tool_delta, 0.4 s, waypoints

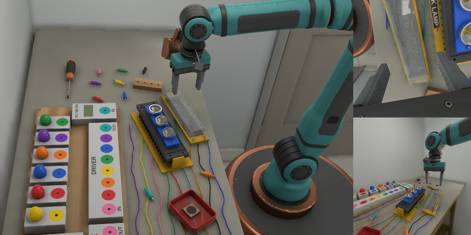R 116 840 1113, 0 100 0, -92 0 -40, 70. Camera 971, 7 65 75, 99 -10 0

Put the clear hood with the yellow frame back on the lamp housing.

R496494603501499500500
